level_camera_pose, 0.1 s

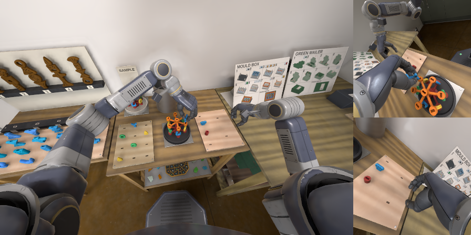R 305 482 361, 0 100 0, -18 0 98, 33, tips 15 23 124, 24 71 125, 7 71 125, -10 40 66, -21 39 60. L 44 433 341, 0 100 -1, -94 0 34, 4, tips 15 -38 124, 23 -56 126, 6 -57 125, -10 -43 55, -22 -41 51. Base. Head -3 52. Camera 594, 0 79 62, 100 0 0
R576620340500600500482500598033t500500500i500500500m500500500r500500500l500500500 L511608335500600499406500534004t500500500i500500500m500500500r500500500l500500500 B500500500 E500500

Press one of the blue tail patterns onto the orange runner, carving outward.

L511609335501600499404501530000t501488495i498507497m500505497
